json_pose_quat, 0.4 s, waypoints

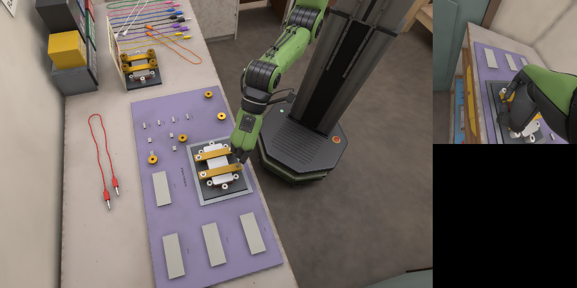R 672 -59 79, 1 1 -100, 97 24 1, 4, tips 18 33 107, 18 58 108, 7 44 68, -10 41 60. Base. Camera 1007 77 728, -42 -29 -86, -58 81 1
{"arm": {"position": [0.672, -0.059, 0.079], "rotation": [0.003, 0.618, 0.786, 0.006], "gripper": 0.004, "thumb": [0.018, 0.033, 0.107], "index": [0.018, 0.058, 0.108], "middle": [0.007, 0.044, 0.068], "ring": [-0.010, 0.041, 0.060]}, "base": [0.000, 0.000, 0.000]}

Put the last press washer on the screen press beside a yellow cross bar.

{"arm": {"position": [0.703, -0.061, 0.077], "rotation": [0.004, 0.627, 0.779, 0.005], "gripper": 0.000, "thumb": [0.018, 0.035, 0.106], "index": [0.019, 0.055, 0.106]}}
